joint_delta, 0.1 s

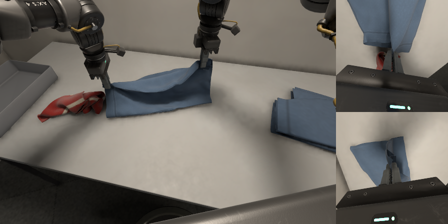R joints 116 16 -128 71 -70 34 53, 632 -242 182, 0 0 -100, -100 1 1, 4. L joints 107 5 -123 62 -69 30 -131, 644 142 121, 0 0 -100, -99 13 0, 4. Torso joints 674. Base. Head -10 52. Camera 124 -13 563, 61 -11 -79, -17 -98 0

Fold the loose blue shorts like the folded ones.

R462474479422518505475497 L479475476437513517479496 B500500500
